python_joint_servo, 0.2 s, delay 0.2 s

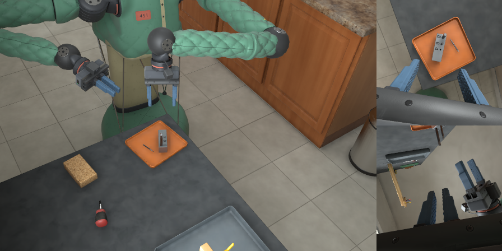R joints 51 96 -50 143 -147 22 -117, 609 -344 207, 86 47 -23, -48 88 1, 13. L joints 88 10 -73 103 -105 100 65, 685 -207 167, 27 -12 -96, -41 -91 0, 70. Torso joints 489. Camera 1574 -622 1057, -60 36 -71, 47 88 5
right.servo_j([0.890, 1.676, -0.866, 2.492, -2.560, 0.387, -2.042])
right.gripper.move(0.013)
left.servo_j([1.529, 0.175, -1.273, 1.800, -1.833, 1.742, 1.134])
left.gripper.move(0.070)
torso.move(0.489)

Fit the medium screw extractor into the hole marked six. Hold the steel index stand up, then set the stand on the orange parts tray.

right.servo_j([0.890, 1.676, -0.864, 2.493, -2.558, 0.388, -2.043])
left.servo_j([1.532, 0.175, -1.270, 1.799, -1.830, 1.745, 1.134])
